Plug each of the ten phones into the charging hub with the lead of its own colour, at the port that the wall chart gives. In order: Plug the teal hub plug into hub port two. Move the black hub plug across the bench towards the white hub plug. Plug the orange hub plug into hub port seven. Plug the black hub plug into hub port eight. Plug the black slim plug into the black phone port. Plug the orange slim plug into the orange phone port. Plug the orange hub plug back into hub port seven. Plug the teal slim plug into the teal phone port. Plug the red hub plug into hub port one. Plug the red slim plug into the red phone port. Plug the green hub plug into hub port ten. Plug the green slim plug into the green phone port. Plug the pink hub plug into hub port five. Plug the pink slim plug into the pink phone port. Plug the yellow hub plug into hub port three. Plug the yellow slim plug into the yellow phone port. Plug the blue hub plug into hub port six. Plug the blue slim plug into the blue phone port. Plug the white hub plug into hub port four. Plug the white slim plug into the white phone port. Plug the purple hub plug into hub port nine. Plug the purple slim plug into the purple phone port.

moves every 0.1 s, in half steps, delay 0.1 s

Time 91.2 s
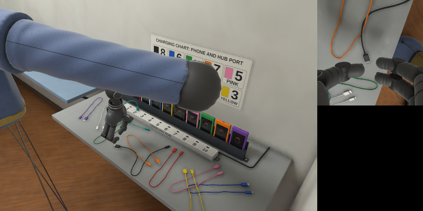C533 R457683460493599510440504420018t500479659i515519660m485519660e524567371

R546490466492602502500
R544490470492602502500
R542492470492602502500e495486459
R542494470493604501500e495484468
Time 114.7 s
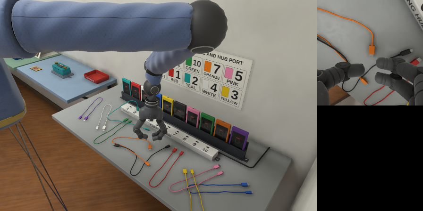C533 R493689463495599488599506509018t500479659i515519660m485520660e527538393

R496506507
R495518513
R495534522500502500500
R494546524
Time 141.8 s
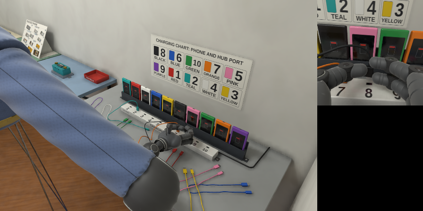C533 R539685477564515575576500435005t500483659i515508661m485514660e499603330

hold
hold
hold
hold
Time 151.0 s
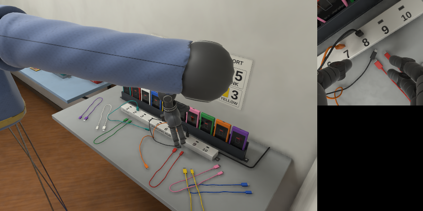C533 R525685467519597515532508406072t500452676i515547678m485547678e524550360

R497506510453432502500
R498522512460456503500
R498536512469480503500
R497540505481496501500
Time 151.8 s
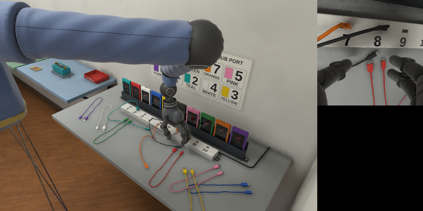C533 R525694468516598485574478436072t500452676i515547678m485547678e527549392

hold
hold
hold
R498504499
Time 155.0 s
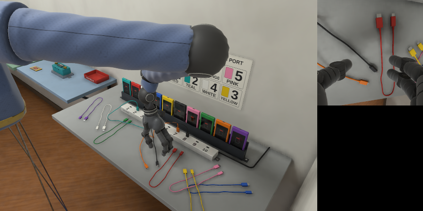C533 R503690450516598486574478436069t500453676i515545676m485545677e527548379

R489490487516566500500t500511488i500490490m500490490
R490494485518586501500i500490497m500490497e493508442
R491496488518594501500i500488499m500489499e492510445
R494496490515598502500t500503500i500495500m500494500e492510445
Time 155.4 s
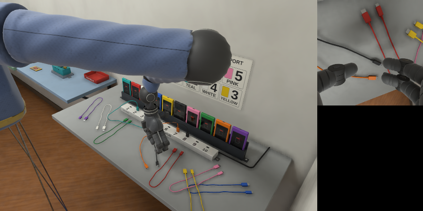C533 R501688448511599490541486410040t500467659i515530660m485530660e526549370

R492498489513598501500t500505500i500495500m500495500e490514451
R494498490511600501500t500507500i500497500m500496500e491512454
R494498490508600502500e492512457
R496496491508600502500t500504500e491508458
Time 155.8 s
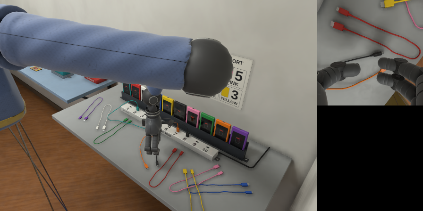C533 R500688445504600493471495404027t500472659i515522660m485522660e524551361

R496498491505600503500t500504500e492508461
R496496491504600502500t500502498i500497499m500497499e491510470
R498496492501600503500t500502500i500500501m500500501e492510473
R498496492499600502500i500501500m500501500
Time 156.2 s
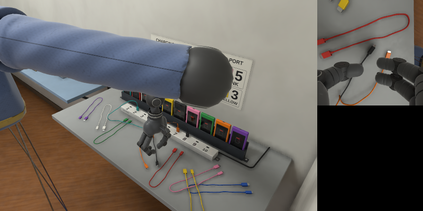C533 R500688444499600496415497447020t500477658i515520660m485520660e523553354

R498496492499602502500
R495496493497600501500i500501500m500501500e494508478
R499494493496602500500e495504484
R499496493494602499500
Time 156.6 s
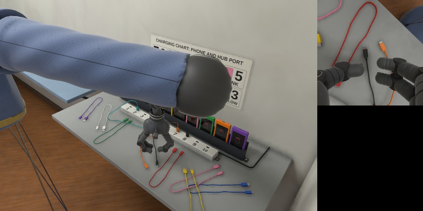C533 R500688442495600497402495518020t500478659i515521660m485521660e521555349

R499496493493600501500
R498494495493600501500e497502489
R499494493492600498500
R501494494490600497500
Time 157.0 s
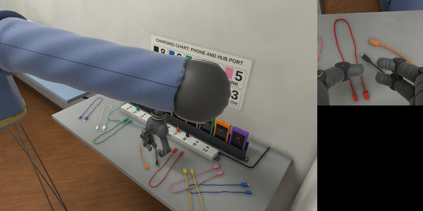C533 R500687440492600496439498579020t500478659i515521660m485521660e521556347

R499496493490602497500
R501494494491602495500e497506494
R501494494489600494500
R503494495489596494500
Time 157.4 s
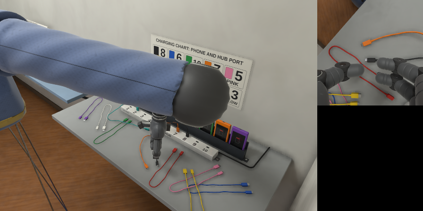C533 R501687439492600495508506600020t500478659i515521660m485521660e520557346

R503494495489596491500e500504500
R503496495490594490500
R503496495490590490500
R503500495490578490500e502504508
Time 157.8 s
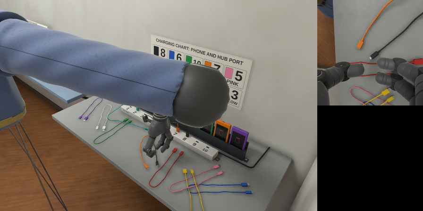C533 R502686438493599493570510571020t500478659i515521660m485521660e520558347

R505500496492562489500
R504506497495536493500
R501514498497514496500
R500510500
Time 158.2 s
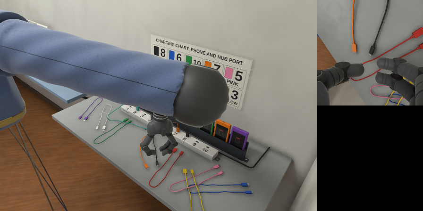C533 R504687437495599489594508533020t500478659i515521660m485521660e521559348

hold
hold
hold
R492510510505502496500t500497500i500503500m500503500
R487524520510502494500
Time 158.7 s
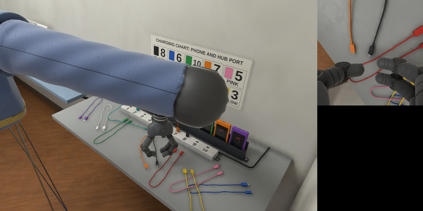C533 R504689437496599489594508532020t500478659i515521660m485521660e521560349

R483542523511502492500
R486550522511502492500
R491544513507500495500
R494528506
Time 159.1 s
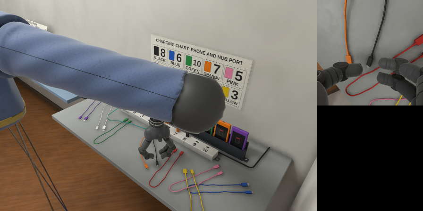C533 R502697441500600496595501530026t500475659i515524660m485524660e520565350

R496512503503500499500
hold
hold
hold
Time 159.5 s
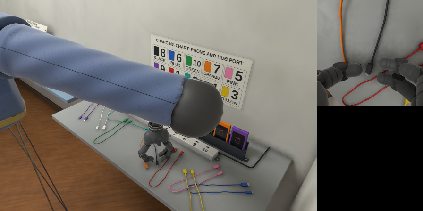C533 R502701442501600497595500531026t500475659i515524660m485524660e520567349

R489498499504512497500
R482498499506524497500
R477500504506520497500e488526477
R483500506504510497500e481548476
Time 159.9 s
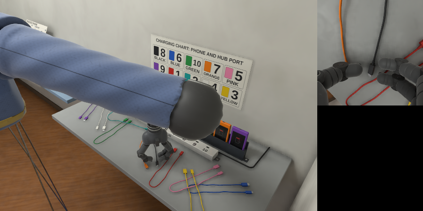C533 R500701442502600500597498523026t500475659i515524660m485524660e519567348

R488500505501506498500e476562473
R496498500501506498500e470566467
R497498494501506498500e468562462
R498496492501506498500e467558464
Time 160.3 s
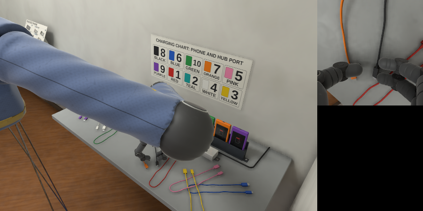C533 R498702443503600501599497516026t500475659i515524660m485524660e514579343

R495496502501504498500e469560474
R492498507503504499500e467564482
R492500507503504499500e463566480
R496500498501506498500e461564476
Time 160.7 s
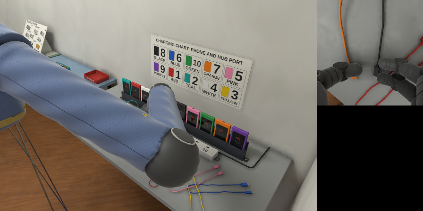C533 R498701443504600502599496513026t500475659i515524660m485524660e508592338

R498500492501506498500e457562474
R499504490501506498500e466546479
R497508494499504497500e482526490
R498508499e496508500
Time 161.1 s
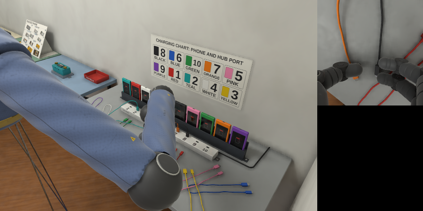C533 R498702441504600503600496508026t500475659i515524660m485524660e500604333

R501508503e504494502
R504506502e508484502
R504504502e509484500
R504504500e507484499
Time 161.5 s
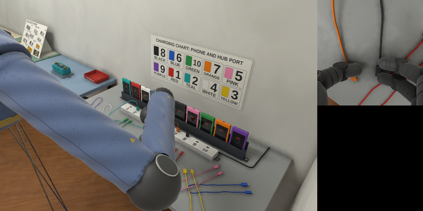C533 R498704441505600502600495508026t500475659i515524660m485524660e501604334

R503504499e507484499
R502502501e505488498
hold
Rm500502502
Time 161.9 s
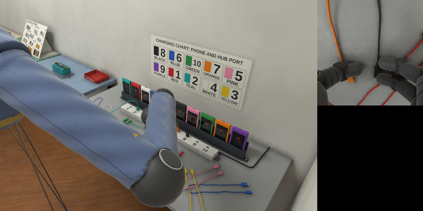C533 R500705441505600502600495508025t500475659i515524660m485522658e502601335

hold
Rt500503500i500498500m500501503
R500500500t500506500i500495500m500497502
R503500499e505486498
R511500504495500502500t500504500i500495500m500497502e517482519
R521500507488498505500t500503500i500495500m500497502e522490542
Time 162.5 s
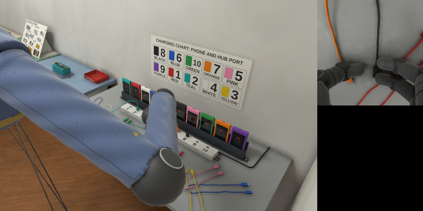C533 R500705442505600502600494508018t500480659i515520660m485520659e503600335

R518502508484496507500t500503500i500495500m500497502e525490550
R510502503487498507500t500503500i500495500m500497502e519490536
R502498501494498503500t500504500i500495500m500495500e511490517
Rt500504500i500495500m500495500
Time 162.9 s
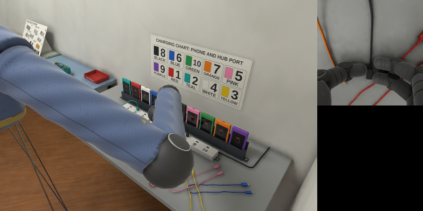C533 R504706442501600494600499510009t500483659i515514660m485515660e508598344

Rt500499499i500495500m500499500
R496498498i500495500m500501500
Ri500494499
Ri500495500
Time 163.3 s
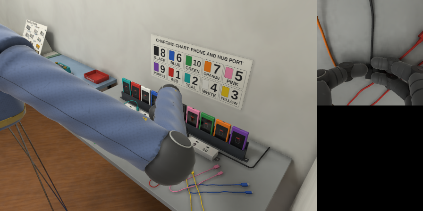C533 R504706442501600493599500511005t500483659i515510660m485513661e508597345

Ri500495500
Rt500503499i500499499m500497499
Rt500505498i500499498m500496498
R497498501
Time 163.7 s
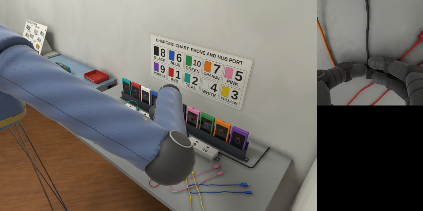C533 R504706442501600493599500510005t500483658i515506660m485514661e508597345

Rt500504499
hold
hold
hold
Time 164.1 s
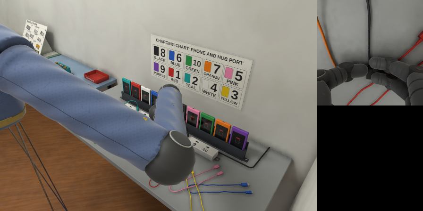C533 R504706442501600493599500511003t500485658i515508660m485513660e508597345

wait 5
R497500501e504490500
R497502501e506488501
hold
hold
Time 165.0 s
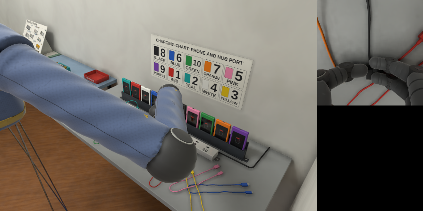C533 R504706442501600493599500511003t500485658i515508660m485513660e509596345

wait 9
R498498499
R498496499e494508494
R498494499
hold
R497496501500500500500
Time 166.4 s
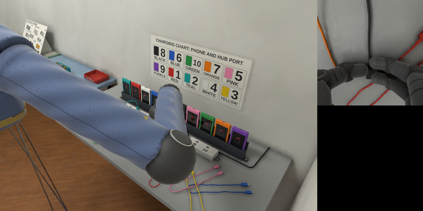C533 R504706442501600493599500511003t500485658i515508660m485513660e509596345

Ri500496499
Rt500504498i500496498
Rm500496499
Rt500501499i500500498m500499499
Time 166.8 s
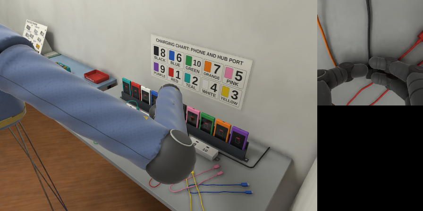C533 R504706442500600493599500511003t500485658i515507661m485513660e509596345

Rt500497500i500507499m500503500
Rt500495500i500511499m500506500
Rt500495501i500511501m500507501
Ri500507501
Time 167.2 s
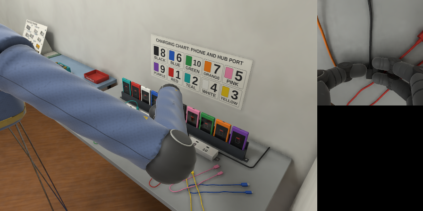C533 R504706442500600493599500511011t500481658i515515659m485516660e509596345

Rm500502500
Rt500499500
hold
hold
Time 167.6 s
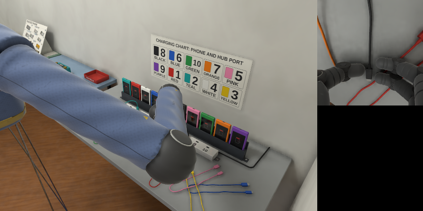C533 R504706442501600493599500511017t500479659i515519660m485519660e509596345

hold
hold
R499480497
R499476497502498501500
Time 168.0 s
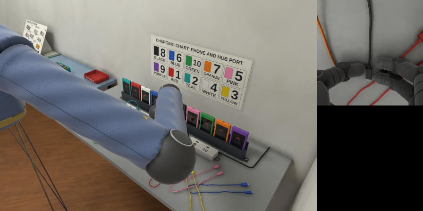C533 R504706442500600493599500511017t500479659i515519660m485519660e509596345

hold
R496496498
hold
hold
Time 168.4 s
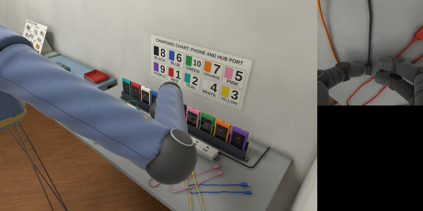C533 R504703442500600494599501511018t500479659i515519660m485519660e509595344

hold
hold
R497488501502494501500e509474496
R496476498504484500500e514454487
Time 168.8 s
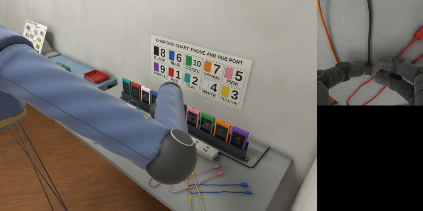C533 R504703442500600494599501512018t500479659i515519660m485519660e509595344

R499460490508476502500e513438468
R498450483510470503500e508434456
R502444476508476502500e506430453
R501450473506484501500e501438457
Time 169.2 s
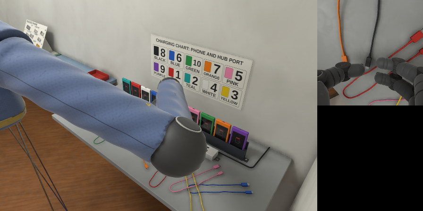C533 R505695440500600499596501529018t500479659i515519660m485519660e512583339

R501464478504492502500e498458467
R497478485e496480482
Re497494489
hold
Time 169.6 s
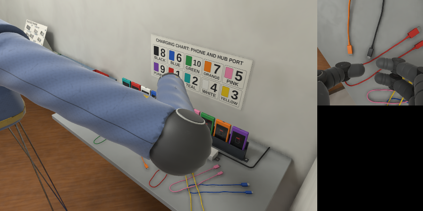C533 R505689436499600501594501534018t500479659i515519660m485519660e512574332

hold
Re502492501
Re505482503
Re507476504
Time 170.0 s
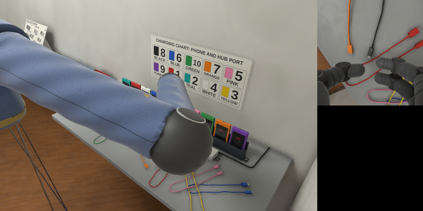C533 R505689436499600501594501534018t500479659i515519660m485519660e512574332

Re507476504
Re507476504
R498496499e507474504
Re507472504
